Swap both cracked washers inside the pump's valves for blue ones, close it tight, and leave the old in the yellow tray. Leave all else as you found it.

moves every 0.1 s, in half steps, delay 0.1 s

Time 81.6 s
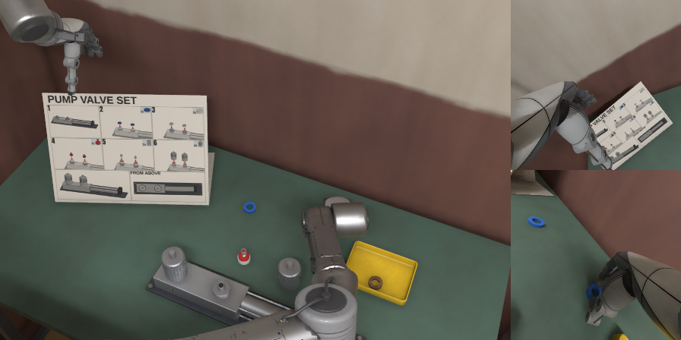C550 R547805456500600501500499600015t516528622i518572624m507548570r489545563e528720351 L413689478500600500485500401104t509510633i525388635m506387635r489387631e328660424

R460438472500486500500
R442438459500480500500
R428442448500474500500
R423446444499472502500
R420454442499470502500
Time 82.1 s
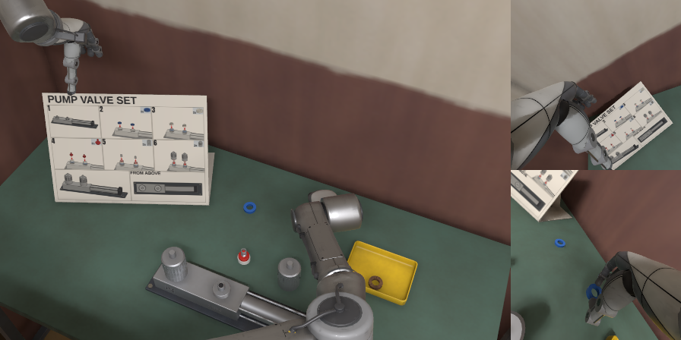C550 R535789448501600502484498599015t516528622i518572624m507548570r489545563e532708340 L413689478500600500485500401104t509510633i525388635m506387635r489387631e328660424

R415466439499468502500
R415478438499468502500
R412486436499468502500
R410490437498468501500
R410492437498468501500
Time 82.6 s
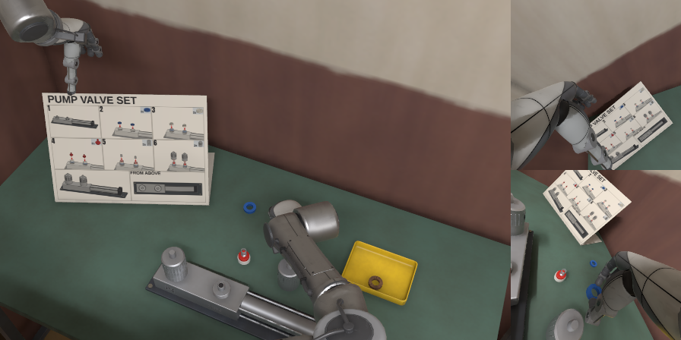C550 R513781432500600502456498590015t516528622i518572624m507548570r489545563e533698328 L413689478500600500485500401104t509510633i525388635m506387635r489387631e328660424

R410492437499468502500
R412492434499470502500
R415494439499474502500
R423498445499478502500
R439510455498482501500
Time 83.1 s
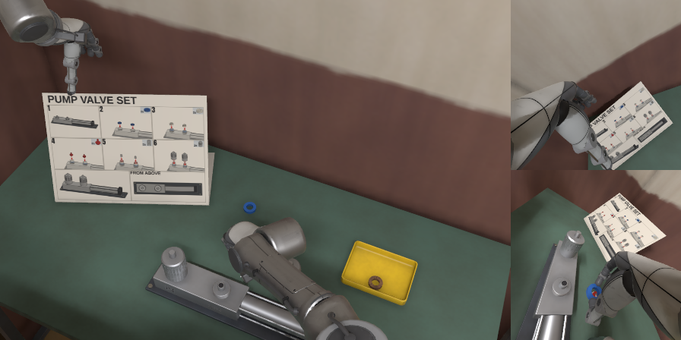C550 R489779416500600502433498574015t516528622i518572624m507548570r489545563e532692321 L413689478500600500485500401104t509510633i525388635m506387635r489387631e328660424

R457526469498486501500
R473534481499490502500e501520518
R487532491
R493520498
R497508497
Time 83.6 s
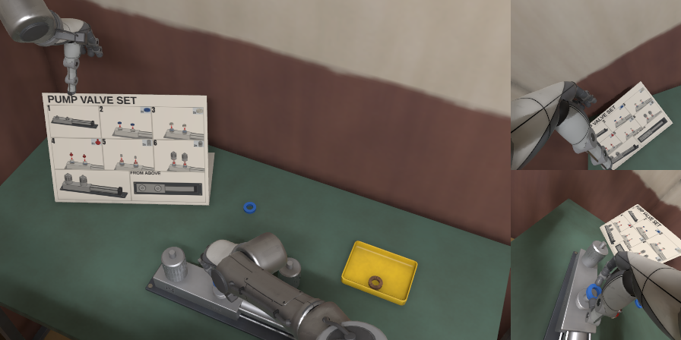C550 R479786409499600501425498566015t516528622i518572624m507548570r489545563e533695323 L413689478500600500485500401104t509510633i525388635m506387635r489387631e329660424

hold
hold
hold
hold
hold
R499504498
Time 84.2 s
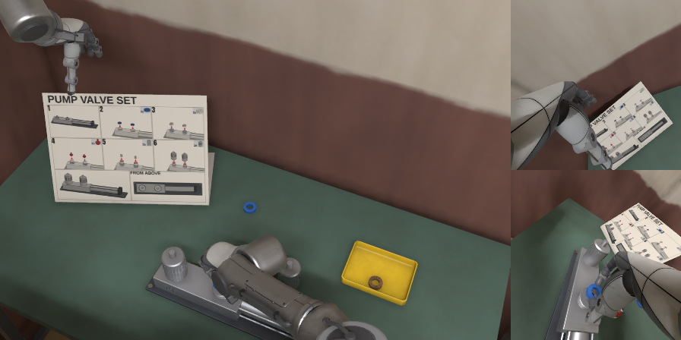C550 R479787409498600501425498566015t516528622i518572624m507548570r489545563e533695323 L413689478500600500485500401104t509510633i525388635m506387635r489387631e329660424

R499508498
R499510498
R498508499
R498508499
R497508497
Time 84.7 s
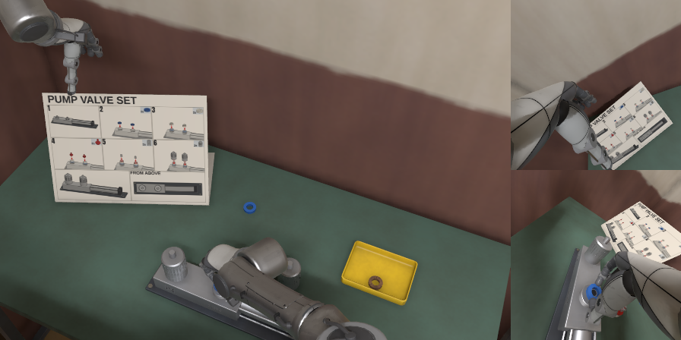C550 R480790409498600501425498566015t516528622i518572624m507548570r489545563e533697323 L413689478500600500485500401104t509510633i525388635m506387635r489387631e329660424

R498508499
R498506499
hold
R498500499
hold
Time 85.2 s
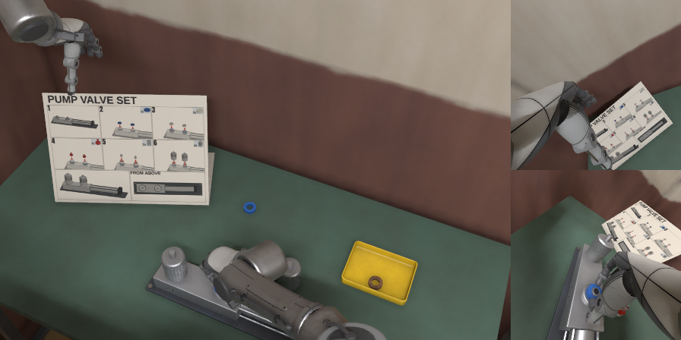C550 R480792409498600501425498566015t516528622i518572624m507548570r489545563e533698324 L413689478500600500485500401104t509510633i525388635m506387635r489387631e329660424

hold
Rt500503500i500496499
Rt500501500i500499500
Rt500499500i500501500
hold
Rt500499500i500501500
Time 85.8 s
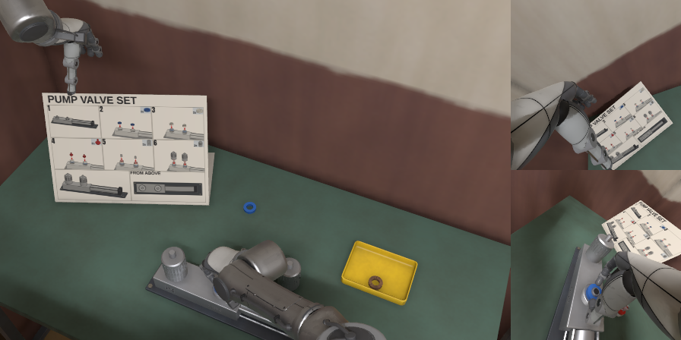C550 R480792409498600501425498566017t516527622i518573624m507548570r489545563e533698324 L413689478500600500485500401104t509510633i525388635m506387635r489387631e329660424

Rt500499500i500501500
Rt500497500i500503500
R498496499t499493500i499507500m500499503r500499502
R497486497t499490500i499508500m500499506r500499505
R497474497t499495500m500500506r500499506
R498460499t500499500m500500506r500499505
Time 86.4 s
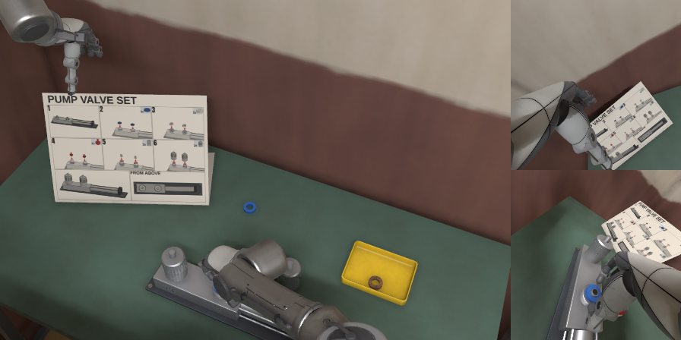C550 R480790408498600501425498566028t514519622i517581624m507547575r489544566e533697323 L413689478500600500485500401104t509510633i525388635m506387635r489387631e329660424

R496452499r500499503
R496460499m500500503r500500502
R498474499
R498486499r500500501
hold
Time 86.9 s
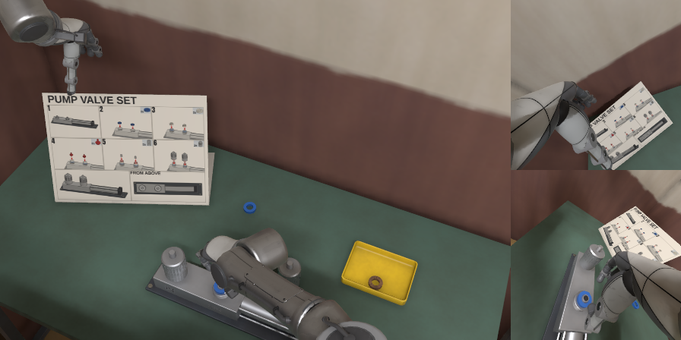C550 R480781409498600501425498566029t515520622i517582624m507547580r489544571e532692321 L413689478500600500485500401104t509510633i525388635m506387635r489387631e329660424

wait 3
Rt500499501i500501501m500500501
Rt499495506i501508507m499501512
Rt496485511i503519511m498509533
Rt495476509i507525509m499540549
Rt496478504i507517504m500556541
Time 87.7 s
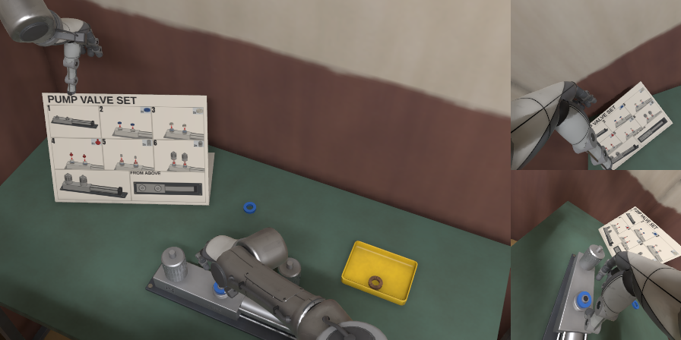C550 R480781409498600501425498566048t512509632i518597634m506551605r489543571e532692321 L413689478500600500485500401104t509510633i525388635m506387635r489387631e329660424

Rm502548519
Ri503504499m502530503
Rt500497500m501514500
hold
hold
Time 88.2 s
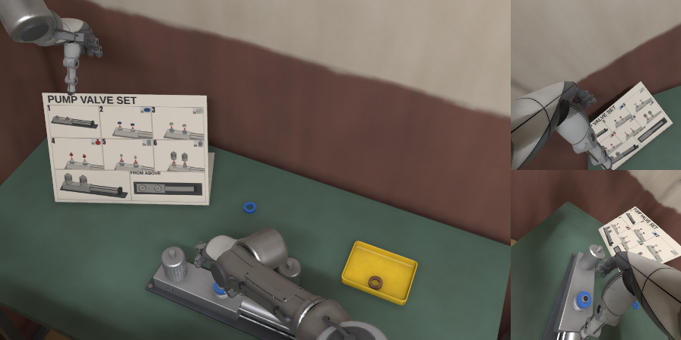C550 R480781409498600501425498566104t509491633i526612635m507612635r489543571e532692321 L413689478500600500485500401104t509510633i525388635m506387635r489387631e329660424

R503498510t501505501i500495501m500497500
R509500522499498498500t501508501i500492501m500494500
R515502537t502510501i500490501m500491500
R520502553t502510500i500490500m500490500
R526504567499500498500t502509500i500490500m500489500
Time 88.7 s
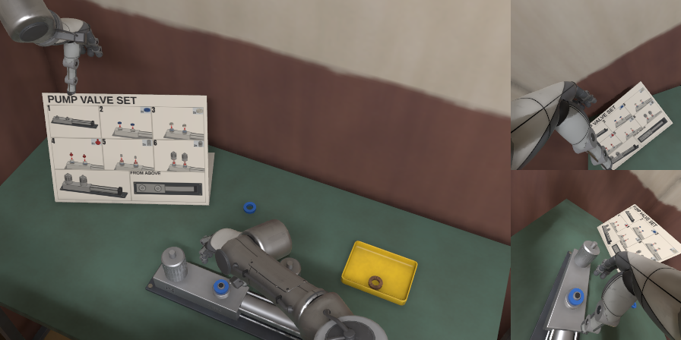C550 R483781415499600501424499566088t510500634i526603636m507605635r489543571e533694324 L413689478500600500485500401104t509510633i525388635m506387635r489387631e329660424

R531506576t502509500i500490500m500489500
R528508575499498498500t502509500i500490500m500489500e493536562
R523512564t500501500i500501500m500499500
R517522545t500505500i500499500m500498500r500500498
R510534526t500500499i500498500m500497500r499500500
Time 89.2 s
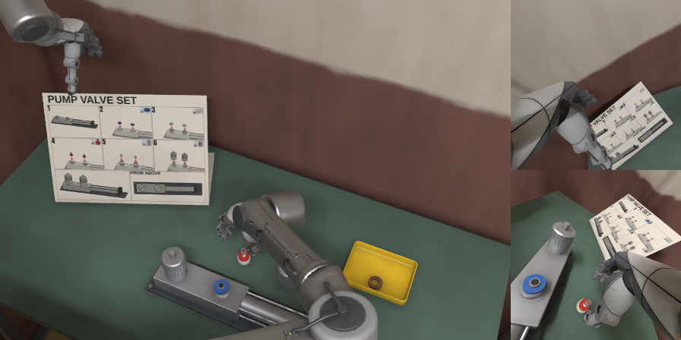C550 R491785434499600499424500565066t512510634i526592636m507592636r489543571e532704339 L413689478500600500485500401104t509510633i525388635m506387635r489387631e329660424

R503532512t501503500i500497500m500495500r500500501
R501522502t500502500i500496500m500496500r500500501
R499510498t500505500i500499499
Rt500501500
Rt500501500i500499500m500498500
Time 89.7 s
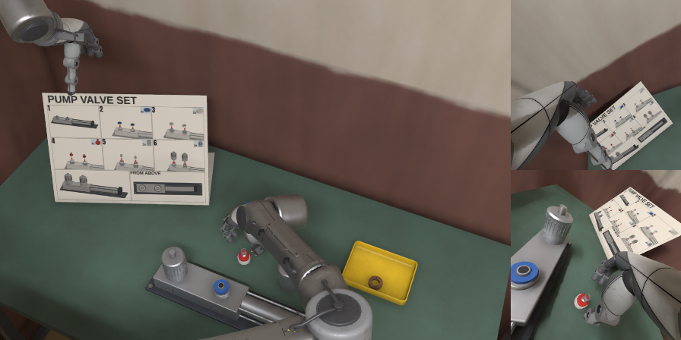C550 R492791437500600499424500565056t513515634i526588635m507587636r489543571e531709343 L413689478500600500485500401104t509510633i525388635m506387635r489387631e328660424

Rm500499500
hold
Rm500501500
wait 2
R498510499
R498524499
R498538499
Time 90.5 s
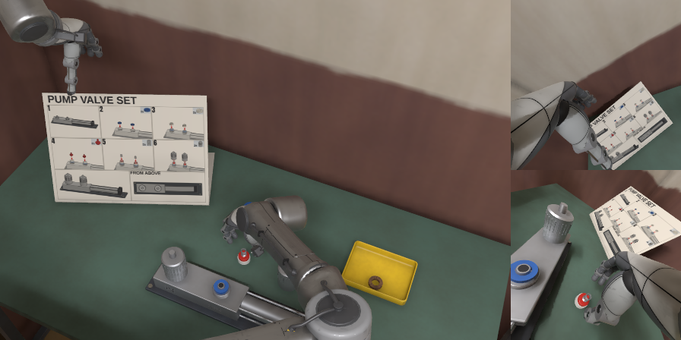C550 R492793437500600500424500565055t513515634i526587636m507587636r489543571e531710343 L413689478500600500485500401104t509510633i525388635m506387635r489387631e328660424

R498544499
R498540499
R497532497
R497520497
R498510499
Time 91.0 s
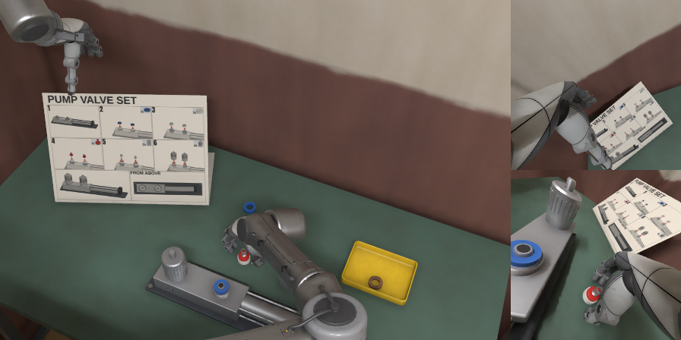C550 R492804437500600499424500565055t513515634i526587636m507587636r489543571e530716345 L413689478500600500485500401104t509510633i525388635m506387635r489387631e328660424

R498504499
hold
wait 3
Rt501503500i500496500m500496500
Rt501505500i500495500m500495500
Ri500495500m500495500
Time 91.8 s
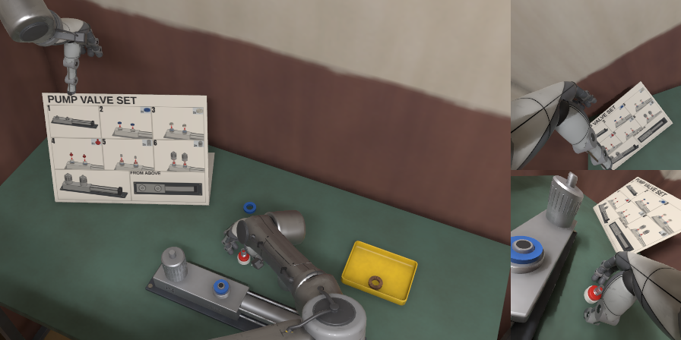C550 R492805437500600500424500565054t513516634i526586636m507586635r489543571e530717345 L413689478500600500485500401104t509510633i525388635m506387635r489387631e328660424

Rt501504500i500495500m500495500
Rt501504500i500494500m500495500
Ri500494500m500495500
Rt501504500i500494500m500495500
Rt501504500i500494500m500495500
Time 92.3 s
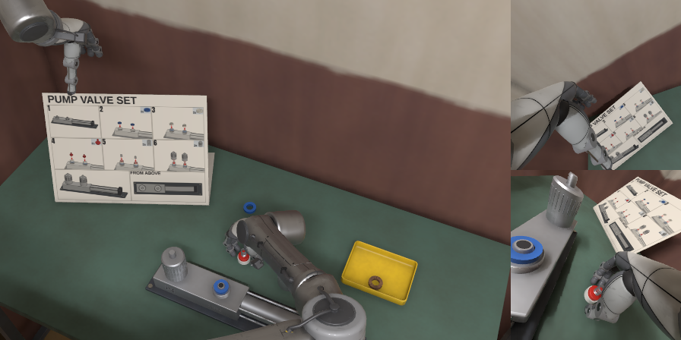C550 R492805437500600500424500565039t514522634i526577636m507578635r489543571e530717345 L413689478500600500485500401104t509510633i525388635m506387635r489387631e329660424

Ri500494500m500495500
Rt501504500i500494500m500495500
Rt501504500i500494500m500495500
Rt501504500i500493500m500495500
Rt500499500i500498499m500498500
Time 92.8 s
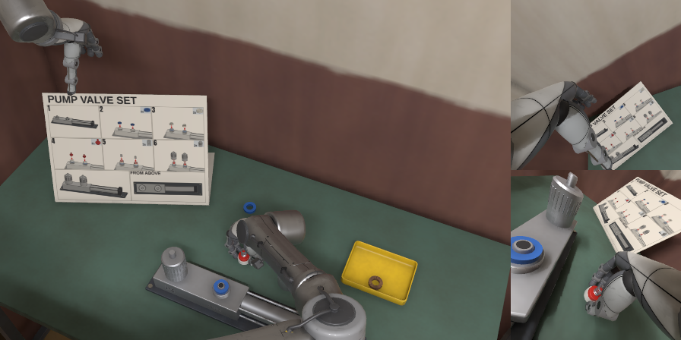C550 R492805437500600500424500565026t515527634i526569636m507570636r489543571e530717345 L413689478500600500485500401104t509510633i525388635m506387635r489387631e329660424

Rt500507498i499496498m500497498r500500499
Rt501514497i499494498m500495498r500500497
Rt502519495i498492497m500493497r500500497
Rt501518495r500500497
Rt501518496i498490498m500492497r500500497
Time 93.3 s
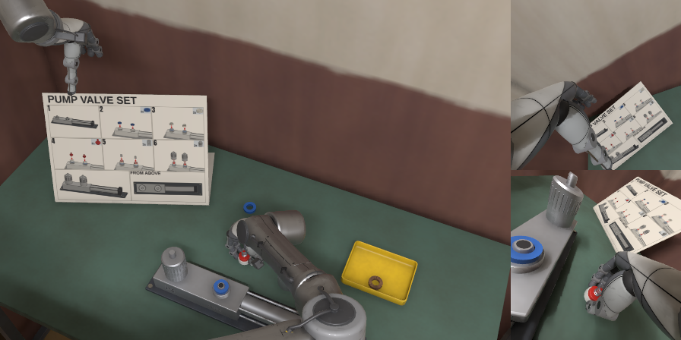C550 R492805437500600500424500565023t515528634i526567636m507569635r489543569e530717345 L413689478500600500485500401104t509510633i525388635m506387635r489387631e329660424

Rt501517496i499490498r500500497
Rt501517496i499490497r500500497
Rt501517496r500501497
Rt501517495r500501497
R498496499t501518495r500501497
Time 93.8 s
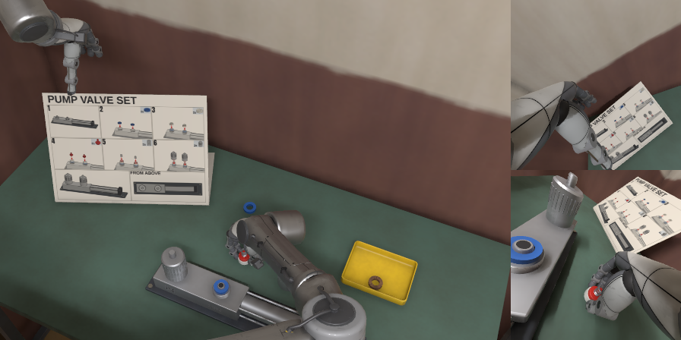C550 R492805437500600500424500565023t515528634i526566636m507569635r489544564e530717345 L413689478500600500485500401104t509510633i525388635m506387635r489387631e329660424

R498488499t501518495r500501498
R497478497t501518495r500501498
R496462495t501518495r500502499
R495448491t501518495e504468493
R489438476t501518495
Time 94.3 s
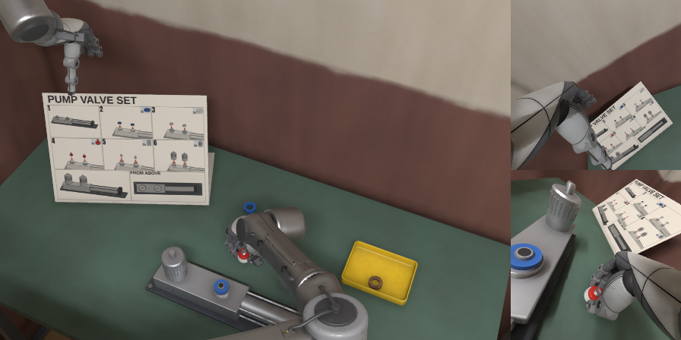C550 R492801437500600500424500565023t515529634i526566635m507569635r489546561e530715344 L413689478500600500485500401104t509510633i525388635m506387635r489387631e328660424

R482434460t501518495
R476436447t501518495
R471442438500502500500t502518495
R469450432t502518495
R469458430t502518495
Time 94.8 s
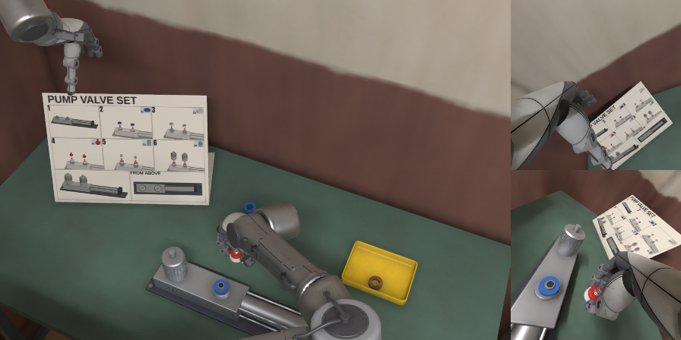C550 R487784425500600500424500565023t515529634i526566635m507569635r489547560e533701333 L413689478500600500485500401104t509510633i525388635m506387635r489387631e328660424

R471470436t502518495
R473484443t502518495m499492497
R479504458t502518495
R488522472t502518495
R494528487t502518495
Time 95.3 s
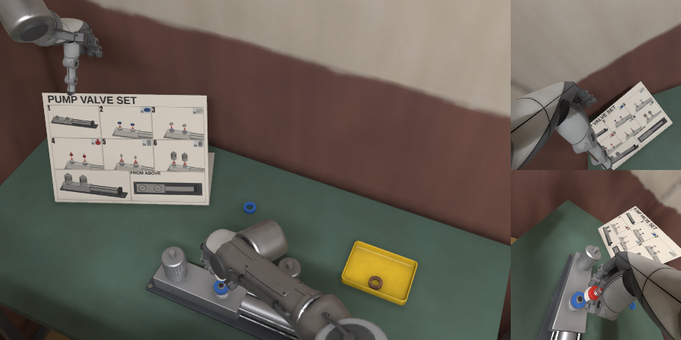C550 R480779410501600500425500566023t515529634i526566635m507569635r489547560e532692322 L413689478500600500485500401104t509510633i525388635m506387635r489387631e329660424

R496524495t502518495
Rt502518495
Rt502518495
Rt502518495
Rt502518495
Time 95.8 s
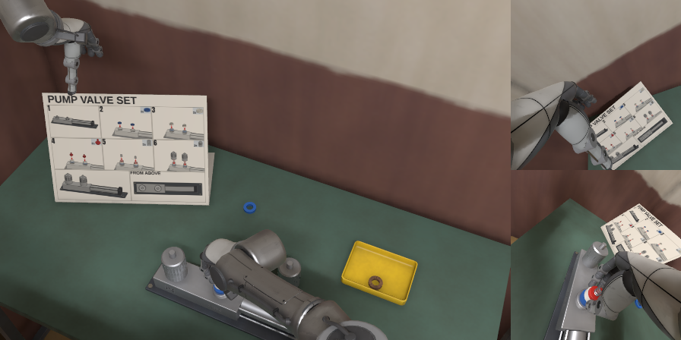C550 R480784408500600500425500566023t515529634i526566635m506569635r489547560e533694322 L413689478500600500485500401104t509510633i525388635m506387635r489387631e329660424

Rt502518495
R498500499t502518495
Rt501518495
Rt501518495
Rt501518495
R498502499500502500500t501518495
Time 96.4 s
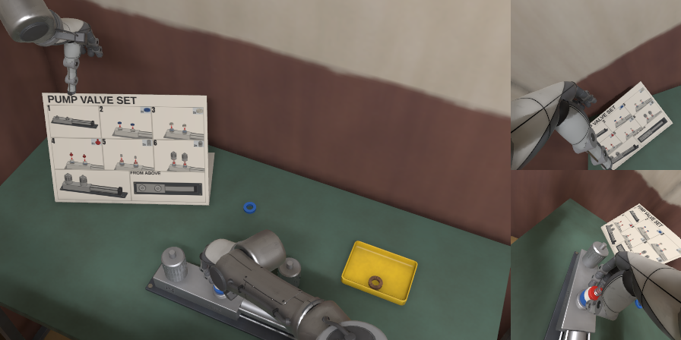C550 R479784408500600500424500566023t515529634i526566635m506569635r489547560e533694322 L413689478500600500485500401104t509510633i525388635m506387635r489387631e329660424

R496506499t501518495
R496508499t501518495
R498506499t501518495
R499506498t501518495
R499506496t501518495
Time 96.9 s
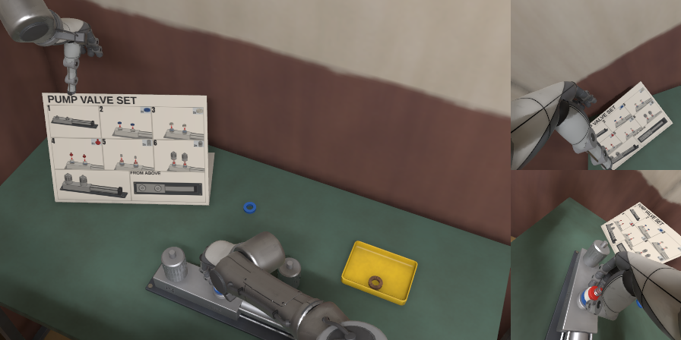C550 R479786408500600500425500566023t515529634i526566635m506569635r489547560e533695323 L413689478500600500485500401104t509510633i525388635m506387635r489387631e329660424

Rt501518495
Rt501518495
Rt501518495i498492498
Rt501518495
Rt501513497i499494498m500494498
Rt500504499i500498499m500498499
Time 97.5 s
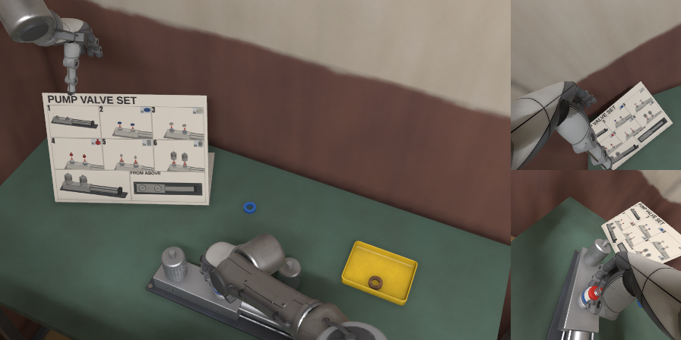C550 R479787408500600500425500566023t515529634i526567636m506569635r489547560e533696323 L413689478500600500485500401104t509510633i525388635m506387635r489387631e329660424

Rt500499500i500500499m500501500
hold
Rt500499500i500501500m500501500
Rm500501500
Rt500497500i500503500m500504500
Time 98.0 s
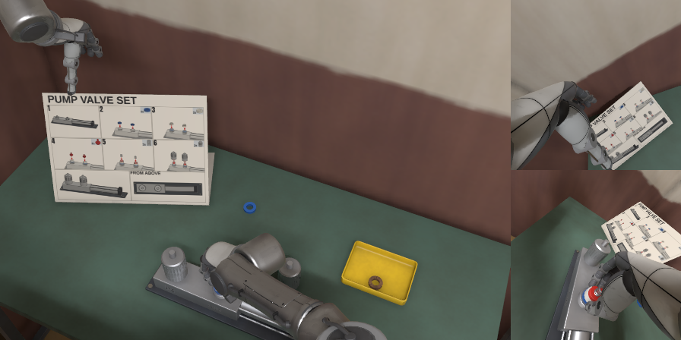C550 R479787408500600500425500566026t515526634i526568635m506570635r489547560e533696323 L413689478500600500485500401104t509510633i525388635m506387635r489387631e329660424

Rt499493500i500509500m500507500r500498503
R498494499t499491500i500513500m500510500r500497507
R498482499t498491500i499513500m500511500r500497507
R498466499t498491500i499512500m500511500r500499506
R498448499500498500500t498490500i500511500m500511500r500500504
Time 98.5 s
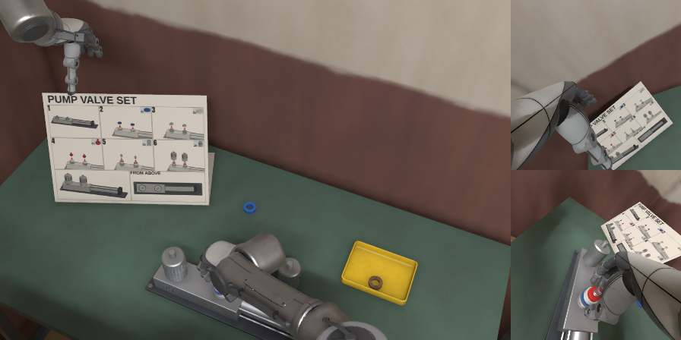C550 R479785408500600500425500566047t513518634i526581635m507581635r489544567e533695322 L413689478500600500485500401104t509510633i525388635m506387635r489387631e329660424

R499436498499494498500t498490500i500510500m500510500r500500503
R509438503496484493500t499494500m500507500
R522450510490470488500t500498500
R540472515490458486500
R556490521491448484500e501524554
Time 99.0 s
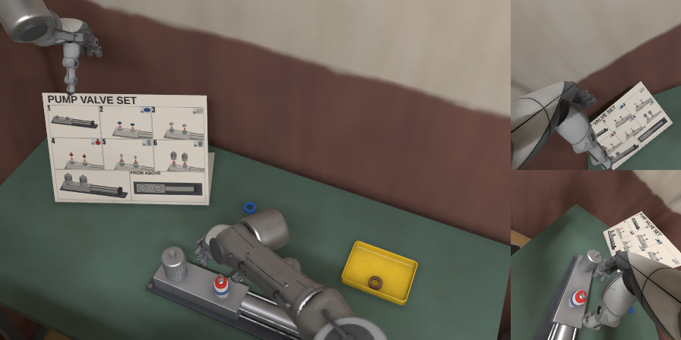C550 R482771409505600497417506556072t511506634i526594635m507595635r489543571e532689322 L413689477500600500485500401104t509510633i525388635m506387635r489387631e329660424

R567498522492438481500e500530563
R571502523494432479500e498532563
R573504522496430480500e495532562
R573504520497430484500
R575506520500434487500
